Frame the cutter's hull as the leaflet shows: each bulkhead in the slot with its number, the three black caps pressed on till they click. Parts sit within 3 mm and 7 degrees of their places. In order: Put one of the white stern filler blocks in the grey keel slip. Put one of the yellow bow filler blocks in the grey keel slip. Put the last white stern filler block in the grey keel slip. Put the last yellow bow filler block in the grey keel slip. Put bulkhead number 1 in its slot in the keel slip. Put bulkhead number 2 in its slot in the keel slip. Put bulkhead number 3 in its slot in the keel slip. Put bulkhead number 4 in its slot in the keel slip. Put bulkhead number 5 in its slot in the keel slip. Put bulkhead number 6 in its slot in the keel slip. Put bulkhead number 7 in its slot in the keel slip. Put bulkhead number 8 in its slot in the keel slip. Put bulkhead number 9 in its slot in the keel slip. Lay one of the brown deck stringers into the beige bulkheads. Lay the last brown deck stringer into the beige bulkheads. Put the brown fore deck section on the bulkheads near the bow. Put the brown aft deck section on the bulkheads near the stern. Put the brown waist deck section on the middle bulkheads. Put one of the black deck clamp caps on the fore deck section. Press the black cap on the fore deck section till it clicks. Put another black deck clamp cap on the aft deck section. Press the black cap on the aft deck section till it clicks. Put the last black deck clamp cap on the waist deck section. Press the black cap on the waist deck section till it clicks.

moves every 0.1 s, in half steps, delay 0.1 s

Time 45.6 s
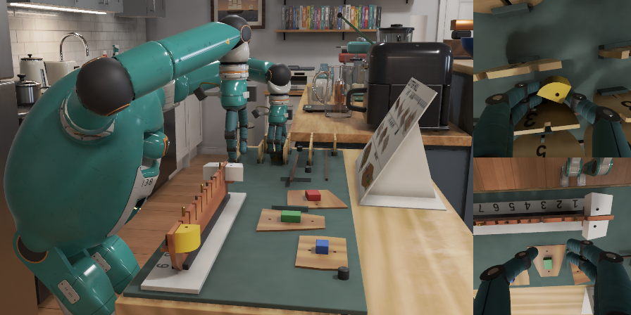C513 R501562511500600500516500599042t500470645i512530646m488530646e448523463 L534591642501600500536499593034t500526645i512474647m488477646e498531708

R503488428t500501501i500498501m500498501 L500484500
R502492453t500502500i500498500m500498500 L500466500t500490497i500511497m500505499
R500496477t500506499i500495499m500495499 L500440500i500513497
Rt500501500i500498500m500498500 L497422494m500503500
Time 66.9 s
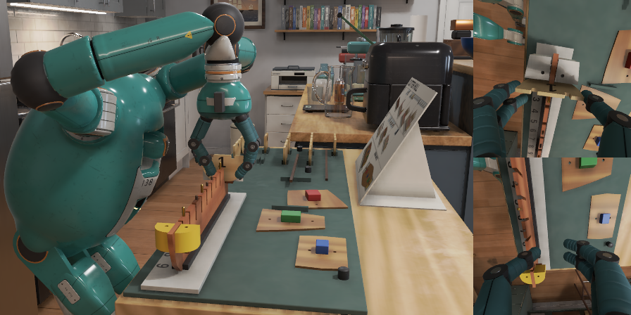C513 R497559465500600500599500483034t500474645i512525646m488525647e425521459 L495570531501600498600498495088t500554646i512444646m488453647e503518607

L503524500
L501524501t500494500i500510501m500501500
R500500500 L501518499t500491500i500513501m500504500
L501512499t500489500i500515501m500506500
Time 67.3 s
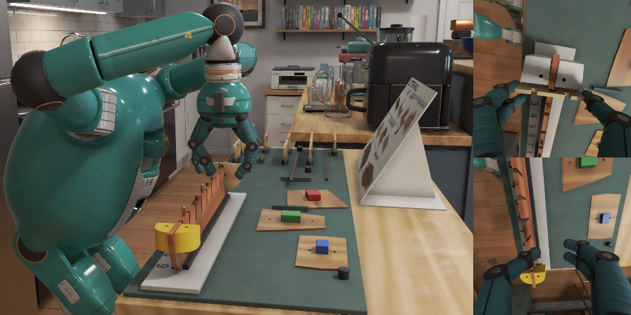C513 R497559465500600500599500483034t500474645i512525646m488525647e425521459 L495575531501600498600498495089t500554646i512444646m488451647e504520607

hold
Li500514501
Lt500493501i500512501m500499500
Lt500495501i500511501m500497500
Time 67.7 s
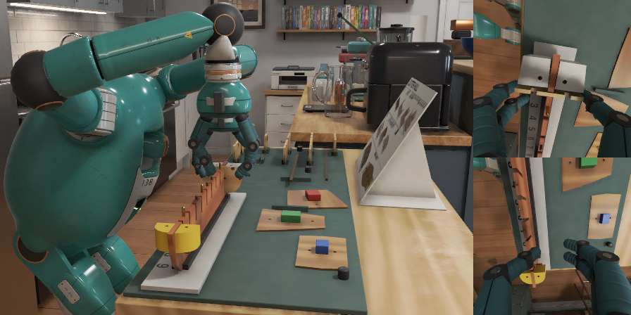C513 R497559465500600500599500483034t500474645i512525646m488525647e425521459 L495577531501600498600499495086t500552646i512444646m488456647e504521607

Lt500497500i500507500
Lt500499500i500503500m500501500
Lt500500499i500499500m500501500
Lt500502500i500498500m500499500
Lt500503500i500497500m500497500
Lt500504500i500496500m500495500
Lt500509500i500491500m500484500
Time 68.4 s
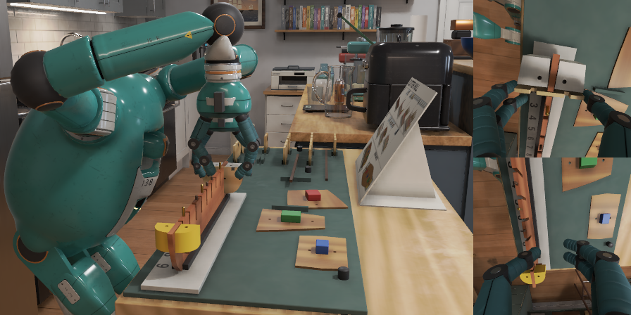C513 R497559465500600500599500483034t500474645i512525646m488525647e425521459 L495577531501600498600498495091t500555645i512441646m488453647e504521607

Li500494501
Li500498500
Li500503500m500495499
Li500503500
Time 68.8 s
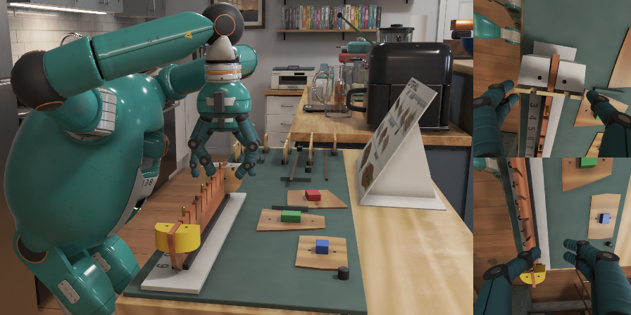C513 R497559465500600500599500483034t500474645i512525646m488525647e425521459 L495577531501600498600498495109t500563645i512435646m488439647e504521607

hold
L500498500
L500484500
L501468504t500499500i500502500m500501500
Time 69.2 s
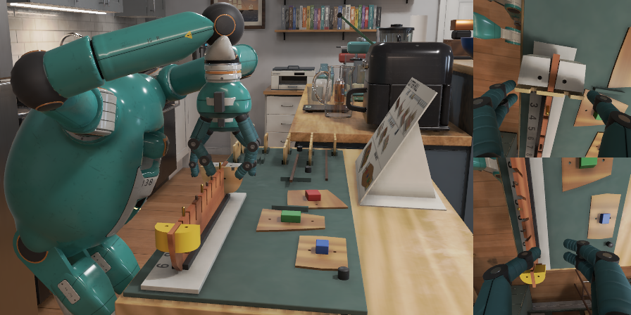C513 R497559465500600500599500483034t500474645i512525646m488525647e425521459 L495576531501600498600498495110t500564645i512437646m488437647e504521607

L514454523t500495501i500505501m500504501
L530450546t500497500i500504500m500503500
L547468566500502500500t500494501i500505501m500505501
L557490582501502501500t500485501i500512501m500512501
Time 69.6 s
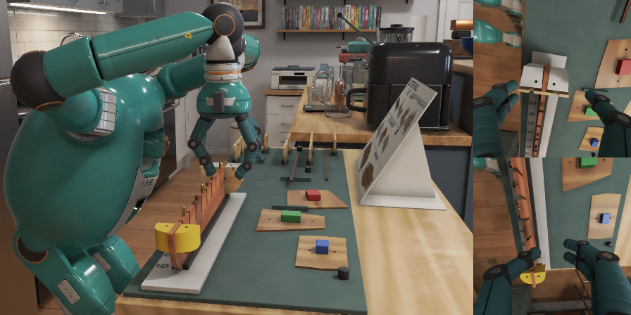C513 R497559465500600500599500483034t500474645i512525646m488525647e425521459 L500567538502600498600498494103t500560646i512441647m488440647e505516612

L559502587501502501500t500498500i500505500m500504500
L559504587501502501500t500497499i500504499m500503499
L559504587503502503500t500504499i500502499m500502499
L561504589t500496499i500504499
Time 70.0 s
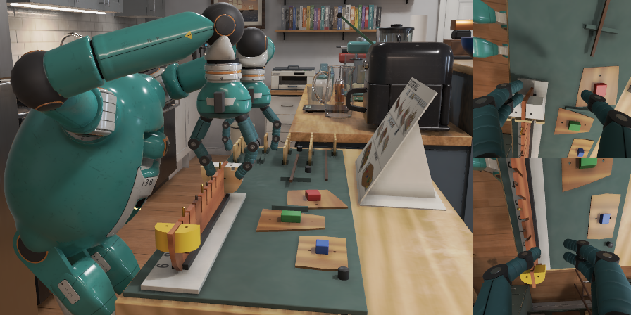C513 R497559465500600500599500483034t500474645i512525646m488525647e425521459 L513567557501600498600499493091t500555646i512448647m488446647e514517630

L559506587501502501500t500498500i500505500m500504500
L559506587501504501500t500495500i500506500m500505500e508504578
L561506586t500496500i500505500m500505500
L559506587501502501500t500493500i500506500m500505500
